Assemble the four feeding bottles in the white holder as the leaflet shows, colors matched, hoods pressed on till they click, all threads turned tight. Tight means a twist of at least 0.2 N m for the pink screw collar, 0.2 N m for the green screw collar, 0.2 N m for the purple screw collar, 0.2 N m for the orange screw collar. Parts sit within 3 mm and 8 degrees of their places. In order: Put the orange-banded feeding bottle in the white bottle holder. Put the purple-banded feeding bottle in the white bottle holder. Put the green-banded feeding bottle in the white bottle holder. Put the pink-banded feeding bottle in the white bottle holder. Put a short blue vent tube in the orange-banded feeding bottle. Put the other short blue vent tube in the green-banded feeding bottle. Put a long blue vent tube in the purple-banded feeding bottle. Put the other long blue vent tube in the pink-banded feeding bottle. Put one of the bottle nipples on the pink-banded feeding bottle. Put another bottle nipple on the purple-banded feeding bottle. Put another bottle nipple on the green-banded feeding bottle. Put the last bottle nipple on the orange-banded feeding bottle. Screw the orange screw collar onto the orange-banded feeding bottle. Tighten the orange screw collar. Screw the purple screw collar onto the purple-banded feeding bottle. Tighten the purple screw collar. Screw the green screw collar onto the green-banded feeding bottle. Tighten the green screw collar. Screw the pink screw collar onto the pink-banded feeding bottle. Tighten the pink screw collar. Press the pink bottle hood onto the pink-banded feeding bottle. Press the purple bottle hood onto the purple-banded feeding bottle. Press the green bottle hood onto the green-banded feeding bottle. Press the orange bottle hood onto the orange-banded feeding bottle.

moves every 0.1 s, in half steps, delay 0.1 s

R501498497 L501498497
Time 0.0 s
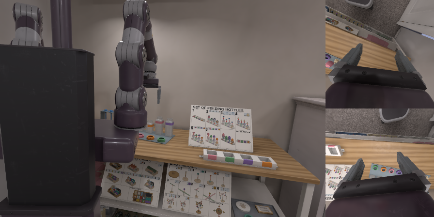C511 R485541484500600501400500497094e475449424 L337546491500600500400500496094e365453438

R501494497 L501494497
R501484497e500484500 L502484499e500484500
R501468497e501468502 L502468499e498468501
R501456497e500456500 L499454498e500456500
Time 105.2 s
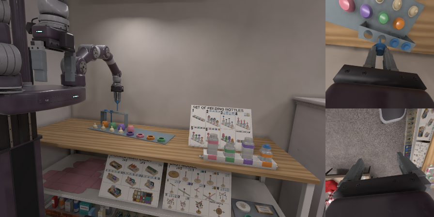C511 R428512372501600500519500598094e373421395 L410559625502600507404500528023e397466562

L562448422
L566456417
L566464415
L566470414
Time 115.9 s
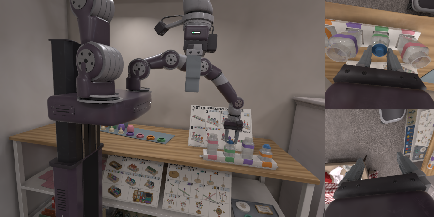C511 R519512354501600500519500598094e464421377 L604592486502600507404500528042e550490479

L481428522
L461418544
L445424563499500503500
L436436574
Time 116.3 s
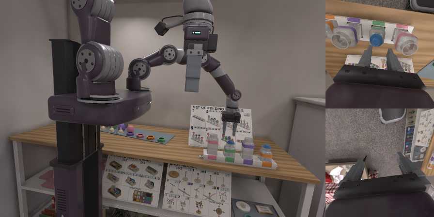C511 R520512354500600500519500598094e463421377 L600580491503600507404501528042e546477481

L433448581
L431454585
L428462584
L426466585499500503500
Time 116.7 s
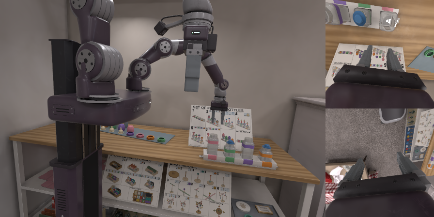C511 R519512354500600500519500598094e464421377 L587568507502600507404500528042e538462491

L426470588
L426472588
L424476589
L424480589
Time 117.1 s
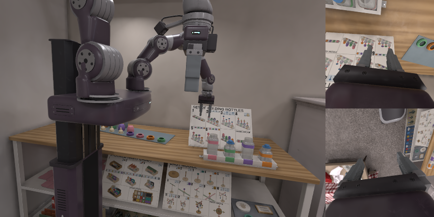C511 R519512354500600500519500598094e464421377 L574563523502600506404500528042e528454501

L424482589
L424484589499498503500
L424486589
L427488590500500500500
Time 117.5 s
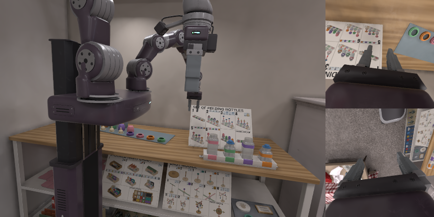C511 R519512354501600500519500598094e464421377 L556559543501600505404500528042e518450511

L426490588502500499500
L424492589502500499500
L424494589
L425496591
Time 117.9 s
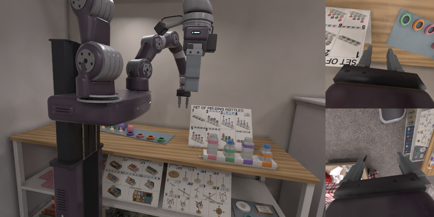C511 R519512354501600500519500598094e464421377 L541557562502600505404501528042e509450520

L424500589
L424502589
L424506589
L425508591
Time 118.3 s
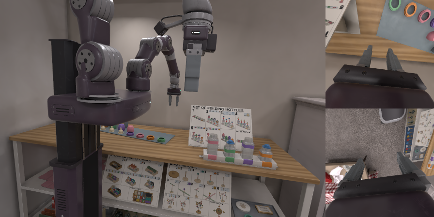C511 R519512354501600500519500598094e464421377 L525557580503600505404501528042e500455530

L427514590
L426520588
L430528583506500501500
L437538576
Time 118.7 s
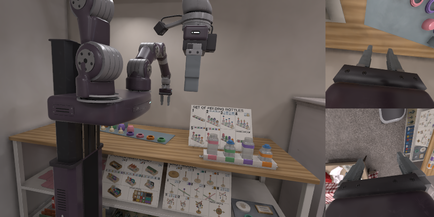C511 R519512354501600500519500598094e464421377 L510561599502600504404501528042e492465541

L451542557
L469542534
L486532516
hold
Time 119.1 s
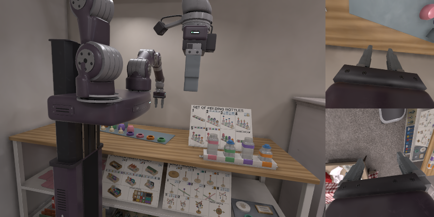C511 R519512354501600500519500598094e464421377 L500568610502600506404500528042e487478548

L497502499
hold
L499498498
hold
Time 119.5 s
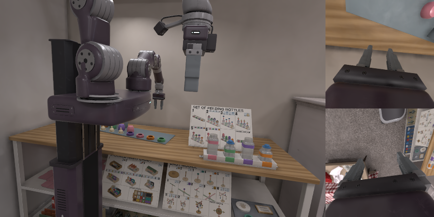C511 R519512354501600500519500598094e464421377 L499571612502600507404500528042e486480549

hold
L503498498
hold
hold
hold
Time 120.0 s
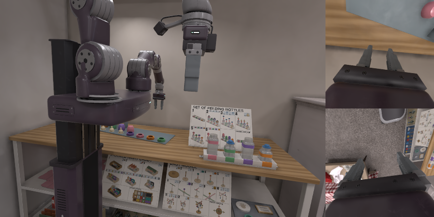C511 R519512354501600500519500598094e464421377 L499571612502600507404500528042e486480549

B498500500
B492500500
B482500500
B473501500
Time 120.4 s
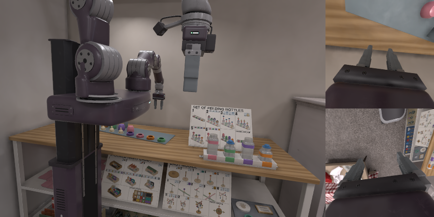C511 R518512354500600500519500598094e463421377 L498571612502600507404500528042e485480549

B464501500
B455501500
B448501500
B442501500
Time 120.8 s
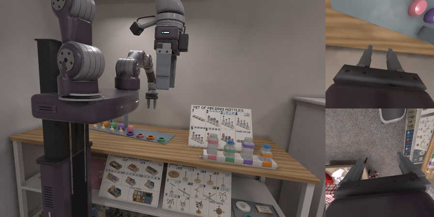C511 R501512358500600500519500598094e448421380 L481571616502600507404500528042e471480552

B437501500
B433501501
B432501501
B430501500
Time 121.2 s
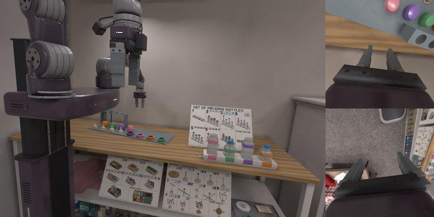C511 R475512363500600500519500598094e423421385 L455571621502600507404500528042e446480557

B430501500
B432501500
B436501500
B440501500
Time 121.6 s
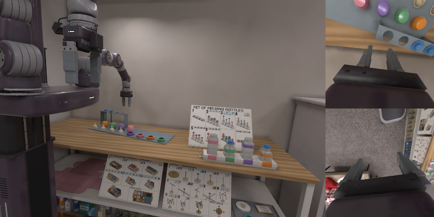C511 R446512369501600500519500598094e394421391 L426571627502600507404500528042e417480563

B445501500
B452501500
B459500501
B468500501
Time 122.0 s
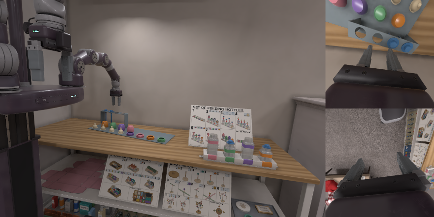C511 R424512373501600500519500598094e371421396 L404571631502600507404500528042e394480567

B477500500
B487501500
hold
hold
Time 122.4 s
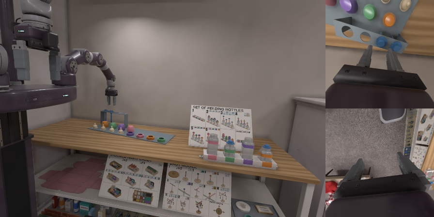C511 R416512375501600500519500598094e362421397 L395571633502600507404500528042e384480569

hold
hold
hold
hold
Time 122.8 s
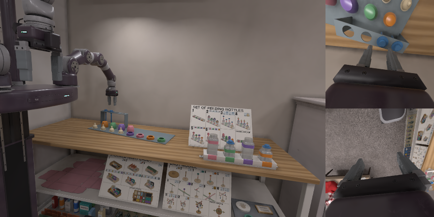C511 R417512375501600500519500598094e361421398 L396571633502600507404500528042e383480570

hold
hold
hold
hold
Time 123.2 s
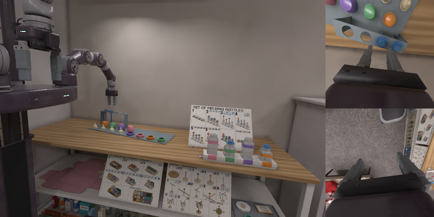C511 R417512375501600500519500598094e361421398 L396571633502600507404500528042e383480570

hold
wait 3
L498498497
hold
hold
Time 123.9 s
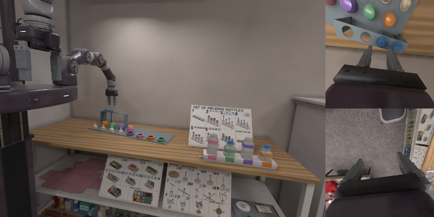C511 R417512375501600500519500598094e361421398 L396571633502600507404500528042e383480570

hold
L496514500
L489532502
L489542502
L494540502
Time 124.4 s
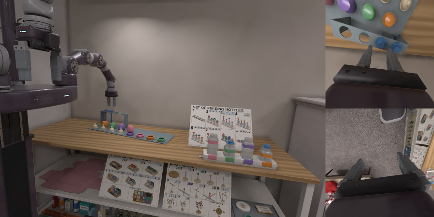C511 R417512375501600500519500598094e361421398 L395575633502600507404500528042e383483570

L496536498
L498528497
L499520498
L501514497
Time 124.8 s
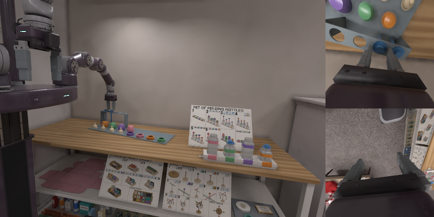C511 R417512375501600500519500598094e361421398 L394583634502600507404500528042e382489571

hold
L499500498
L499498498
hold
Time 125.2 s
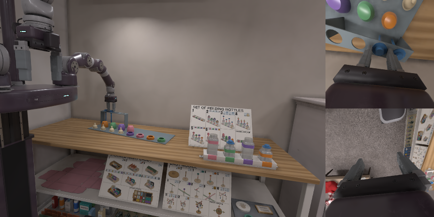C511 R417512375501600500519500598094e361421398 L394585634502600507404500528042e383491572

L501498497500500500479
hold
hold
hold
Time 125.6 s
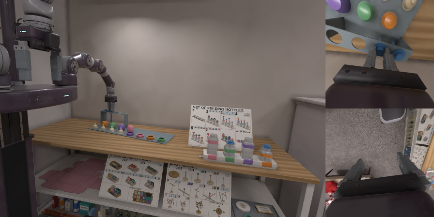C511 R417512375501600500519500598094e361421398 L394585633502600507404500528024e383491572

L499492498
L499464498500500500497
L498430497
L500402496502500499500
L500390496
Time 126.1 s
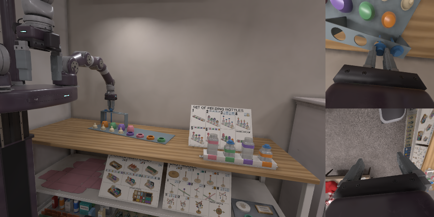C511 R417512375501600500519500598094e361421398 L394580634502600507404500528023e382485571

L501386494
L505392490
L521402473
L536414451
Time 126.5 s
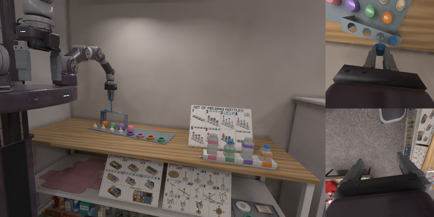C511 R417512375501600500519500598094e361421398 L394556633502600508404500528023e382469566

L552428432
L562440418
L567452412
L569460411496500500500
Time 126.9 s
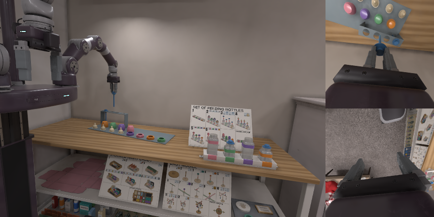C511 R417512375501600500519500598094e361421398 L402542623502600508404500528023e386452556

L569468411
L570474408
L571478407
L573480406497500499500
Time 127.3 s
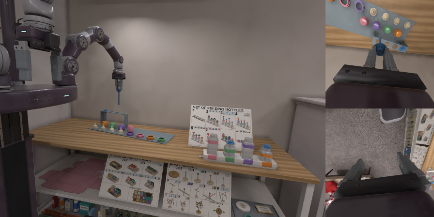C511 R417512375501600500519500598094e361421398 L419534603502600507404500527023e392442544

L572482405
L570486406
L570490406497500502500
L571492407
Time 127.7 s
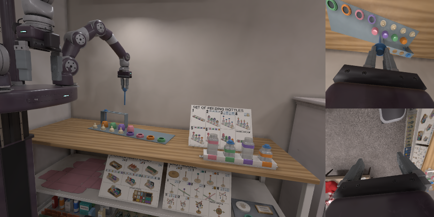C511 R417512375501600500519500598094e361421398 L433531586502600507404500527023e398437533

L571494407498500501500
L570496406
L572498405
L572500405
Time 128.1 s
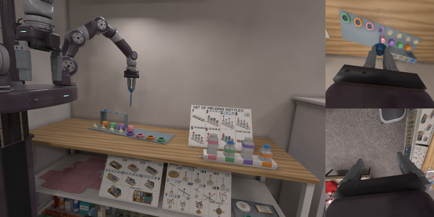C511 R417512375501600500519500598094e361421398 L450530565500600506404498527023e405436524

L572502407
L572504407
L572508407501500497500
L571512407
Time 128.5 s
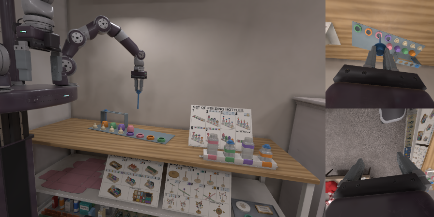C511 R417512375501600500519500598094e361421398 L466531546500600506404498527023e413437516

L570516406
L570518406
L570524408
L568530412
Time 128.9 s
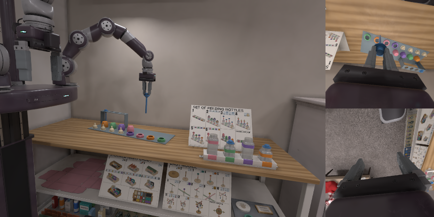C511 R417512375501600500519500598094e361421398 L481534527500600507404498527023e422443508

L560540419500502496500
L553546431
L536546451
L518540472
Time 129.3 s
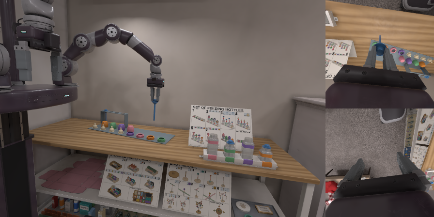C511 R417512375501600500519500598094e361421398 L494542511501600508404499528023e433452501

L507524489
hold
hold
L497498499
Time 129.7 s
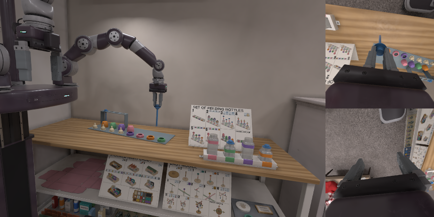C511 R417512375501600500519500598094e361421398 L497548507502600507404500528023e436457499

hold
hold
hold
L497498502
hold
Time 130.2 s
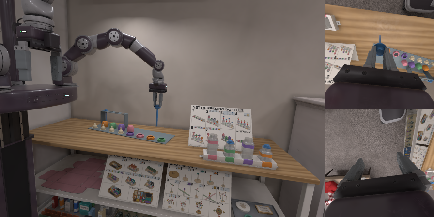C511 R417512375501600500519500598094e361421398 L497548507502600507404500528023e436457499

hold
hold
B502500500
B506500500
B513500500
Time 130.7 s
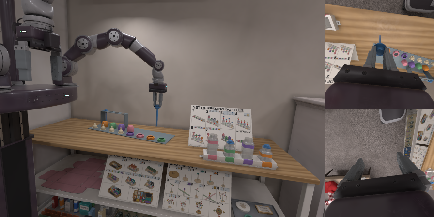C511 R417512375501600500519500598094e361421398 L497548508502600507404500528023e436457499

B521500500
B528499500
B534499501
B541499501
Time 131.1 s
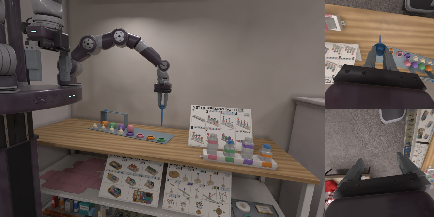C511 R426512373501600500519500598094e369421396 L507548506502600507404500528023e444457498

B547499500
B551499500
B555499501
B560499501
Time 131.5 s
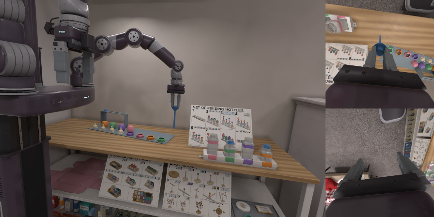C511 R443512369501600500518500598094e388421392 L523548502502600507404500528023e462457494

B563499500
B565499500
B567499501
B568499501
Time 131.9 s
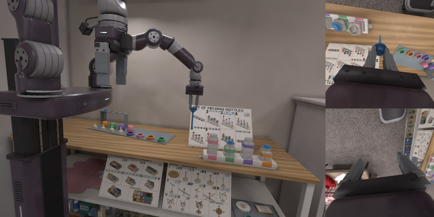C511 R473512364501600500518500598094e414421387 L553548497502600507404500528023e488457489

B567498500
B566498500
B564499501
B562499501
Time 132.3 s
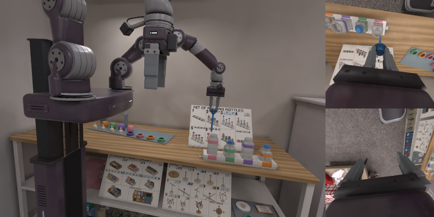C511 R501512358500600500518500598094e441421382 L580548491502600507404500527023e515456484

B559499501
B555499500
B550499500
B545499500
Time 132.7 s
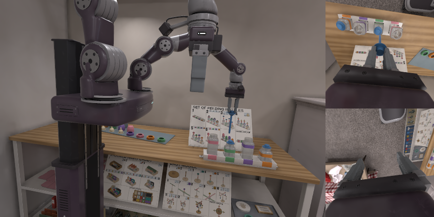C511 R525512354500600500518500598094e466421377 L604548487502600507404500527023e540456479

B539499501
B532499501
B525500500
B519500500
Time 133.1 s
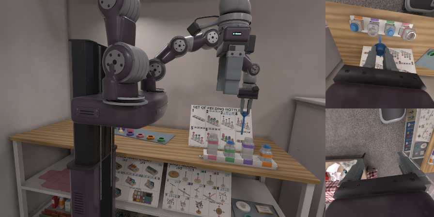C511 R540512351500600500518500598094e482421374 L619548484502600507404500527023e556456476

B512500500
hold
hold
hold
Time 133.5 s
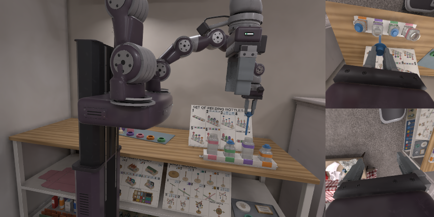C511 R544512350500600500518500598094e488421373 L624548484502600507404500527023e561456475

L497498499
hold
hold
hold
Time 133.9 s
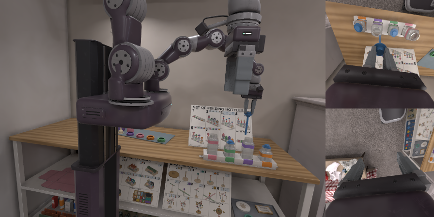C511 R544512350501600500518500598094e488421373 L623548484502600507404500527023e562457475

hold
hold
hold
hold
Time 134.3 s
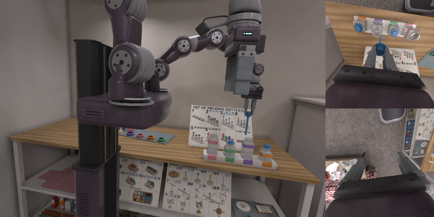C511 R544512350501600500518500598094e488421373 L623548484502600507404500527023e562456475

hold
hold
hold
hold
hold
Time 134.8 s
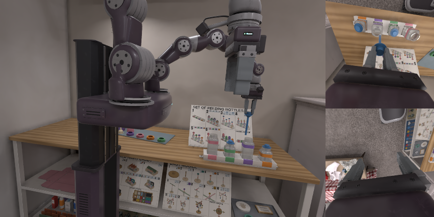C511 R544512350501600500518500598094e488421373 L623548484502600507404500527023e562457475

L507534493
L515568486
L517584485
L516576488
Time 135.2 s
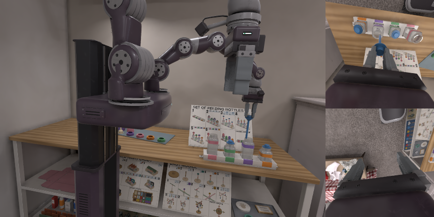C511 R544512350501600500518500598094e488421373 L625555482502600507404500527023e565462474

L507564493
L499550498
L496536500
L497526499
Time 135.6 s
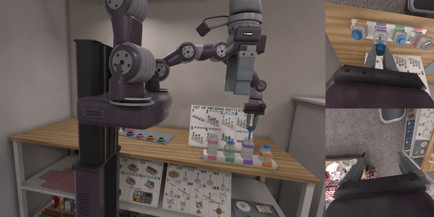C511 R544512350501600500518500598094e488421373 L627569481501600507404499527023e569472474

L500512500
hold
hold
hold
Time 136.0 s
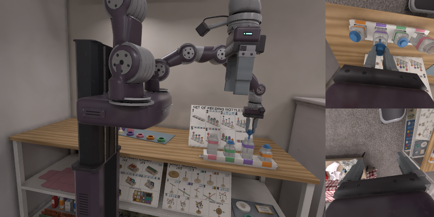C511 R544512350501600500518500598094e488421373 L627573481502600507404500527023e570475474

hold
L497498499
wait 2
L497512499
L494524499
